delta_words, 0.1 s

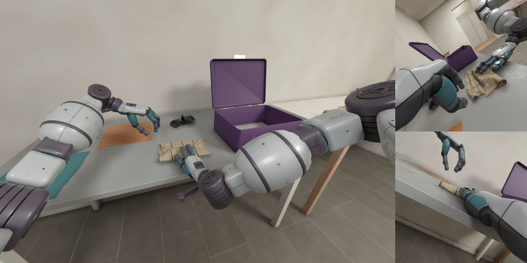R -39 472 478, -21 87 45, -22 -49 84, 35, tips 72 128 91, 37 177 119, 6 190 123. L -232 321 622, 34 94 8, -92 35 -20, 28, tips 21 -34 153, 29 -82 154, 6 -83 155. Base. Head -16 28. Camera 1215, 0 47 88, 100 0 0

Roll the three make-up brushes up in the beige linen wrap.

R down 1 away 1 tipaway 0 close 1t500500500i500499501m500498503 L right 0 open 1t500500500i500500500m500501500 B500500500
